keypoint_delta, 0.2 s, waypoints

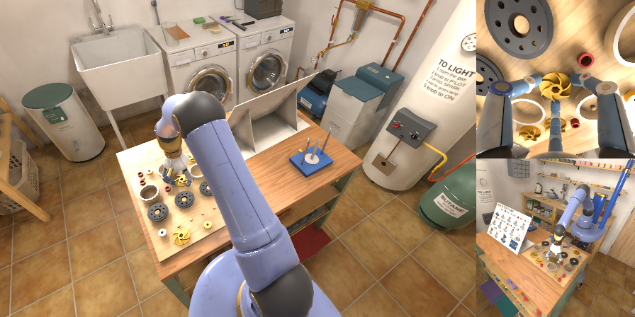R -220 731 537, -1 100 0, -79 0 62, 52, tips 0 -34 146, 29 17 147, -31 17 146. Base. Head -29 49. Camera 754, 0 75 66, 100 0 0

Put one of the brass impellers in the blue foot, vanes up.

R500500500487500510512500490t500507499i493496497m508495498 B500500500
